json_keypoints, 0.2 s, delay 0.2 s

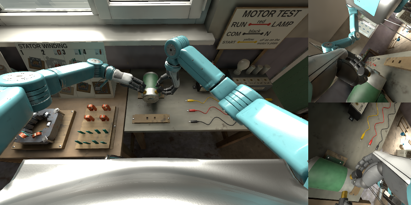R 486 -36 912, 0 64 -77, -34 -72 -61, 30, tips 14 24 124, 25 70 126, 7 69 125. L 484 71 911, 1 -64 -77, 36 72 -60, 29, tips 15 -25 124, 23 -69 125, 6 -69 125. Base. Head 0 60. Camera 113 0 1417, 50 0 -87, 0 -100 0
{"right": {"points": [486.5, -113.5, 1003.6, 494.9, -18.1, 927.0, 477.9, -54.5, 896.4], "thumb": [14.0, 24.2, 124.2], "index": [24.6, 69.9, 125.5], "middle": [7.0, 69.4, 125.1]}, "left": {"points": [482.9, 148.3, 1003.2, 492.7, 88.9, 896.5, 475.2, 53.6, 926.0], "thumb": [14.9, -24.6, 124.2], "index": [23.5, -68.7, 124.9], "middle": [6.0, -69.0, 125.1]}, "base": [0.0, 0.0, 0.000], "head": [-0.002, 1.048]}

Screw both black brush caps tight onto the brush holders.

{"right": {"points": [484.7, -114.8, 1002.9, 471.7, -20.4, 925.7, 496.2, -54.5, 896.8], "thumb": [13.7, 23.8, 124.2], "index": [24.1, 70.1, 125.5], "middle": [6.0, 69.5, 125.1]}, "left": {"points": [482.3, 148.6, 1003.3, 471.2, 88.6, 896.9, 495.0, 54.3, 926.0], "thumb": [15.1, -24.4, 124.2], "index": [23.8, -69.5, 124.9], "middle": [6.0, -69.1, 125.1]}, "head": [0.001, 1.046]}
